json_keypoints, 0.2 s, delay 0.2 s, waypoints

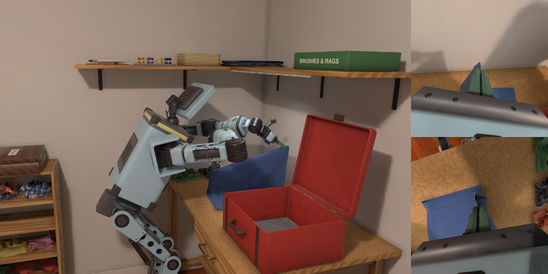R 346 -82 174, 2 25 -97, 6 97 25, 3. L 762 -112 293, 79 -21 -57, -25 -97 0, 2. Base. Camera -240 -1922 767, 27 94 -21, 96 -28 2
{"right": {"points": [343.4, -111.6, 289.9, 345.0, -93.3, 170.7, 346.4, -70.7, 176.5]}, "left": {"points": [666.6, -87.6, 362.2, 759.0, -123.0, 293.4, 764.5, -101.7, 293.3]}, "base": [0.0, 0.0, 0.000]}

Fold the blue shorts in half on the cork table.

{"right": {"points": [343.0, -111.5, 289.8, 344.4, -94.5, 170.3, 346.0, -69.2, 176.8]}, "left": {"points": [665.9, -87.1, 362.9, 758.7, -121.5, 294.5, 763.7, -102.1, 294.4]}, "base": [0.0, 0.4, 0.000]}
